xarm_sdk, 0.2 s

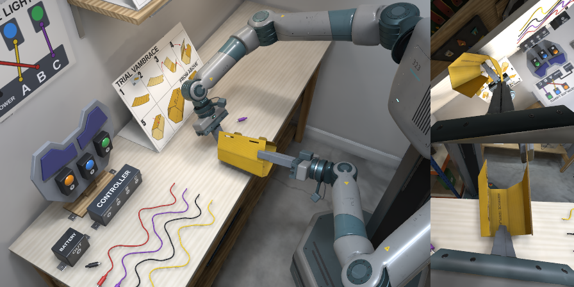R 576 -247 18, -36 43 -83, 76 65 0, 0. L 503 -122 130, 72 -67 -18, 67 59 46, 1. Base. Camera 832 626 1090, -15 -65 -75, -97 23 0
right.set_servo_cartesian([576.2, -247.2, 17.9, 179.9, -34.1, 130.3])
right.set_gripper_position(0)
left.set_servo_cartesian([502.6, -122.5, 130.3, 111.4, 60.6, 65.6])
left.set_gripper_position(6)
base.move(0.0, 0.0, 0.0)

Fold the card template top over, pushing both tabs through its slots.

right.set_servo_cartesian([575.3, -246.9, 14.7, 180.2, -34.1, 130.2])
left.set_servo_cartesian([481.7, -145.3, 125.2, 103.2, 39.4, 57.8])
left.set_gripper_position(1)
base.move(0.1, 0.1, 0.0)
